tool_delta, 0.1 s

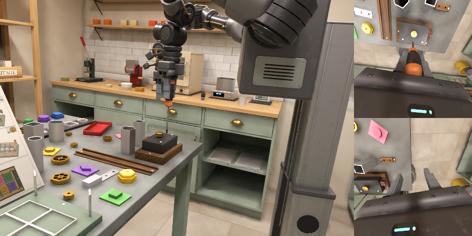R -65 206 1235, 0 100 0, 20 0 98, 56. L -17 152 952, 0 100 0, 48 0 88, 29. Base. Camera 388, 2 24 97, 100 -7 0

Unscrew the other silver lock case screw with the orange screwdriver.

R500500500 L499491501500500555471 B500500500
